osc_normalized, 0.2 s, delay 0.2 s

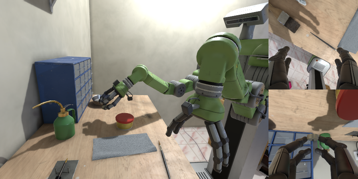R 809 72 97, 75 19 -63, -25 97 0, 27, tips 18 -22 146, 18 21 146, -18 12 144, -18 -13 144. L 524 434 127, 8 4 -100, 46 -89 0, 126, tips 18 74 147, 18 -74 147, -18 -74 147, -18 74 147. Camera 739 729 376, -12 -95 -29, -99 11 5

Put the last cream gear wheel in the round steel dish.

[0.062, -0.282, -0.012, -0.001, 0.010, -0.080, 0.80, 0.000, 0.000, 0.000, 0.000, 0.000, 0.000, 0.000, 0.000, 0.000, 0.000, 0.000, 0.000, 0.000, 0.000, 0.000, 0.000, 0.000, 0.000, -1.00, 0.000, 0.000, 0.000, 0.000, 0.000, 0.000, 0.000, 0.000, 0.000, 0.000, 0.000, 0.000]
